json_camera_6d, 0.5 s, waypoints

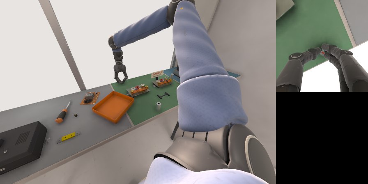R -160 -104 898, 1 79 61, -99 -7 10, 4, tips 0 -15 177, 15 8 177, -15 16 179. Base. Head -40 37. Camera 487, 0 -80 -61
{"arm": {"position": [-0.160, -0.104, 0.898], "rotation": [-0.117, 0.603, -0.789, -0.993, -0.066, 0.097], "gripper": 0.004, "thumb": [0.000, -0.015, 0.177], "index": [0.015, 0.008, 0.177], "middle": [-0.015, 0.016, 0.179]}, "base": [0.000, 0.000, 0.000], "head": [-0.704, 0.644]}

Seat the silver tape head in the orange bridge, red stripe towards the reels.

{"arm": {"position": [-0.148, -0.130, 0.860], "rotation": [0.160, 0.598, -0.786, -0.987, 0.108, -0.120], "gripper": 0.000, "thumb": [0.000, -0.010, 0.175], "index": [0.015, 0.007, 0.177], "middle": [-0.015, 0.008, 0.177]}, "base": [0.000, 0.000, 0.000], "head": [-0.703, 0.644]}
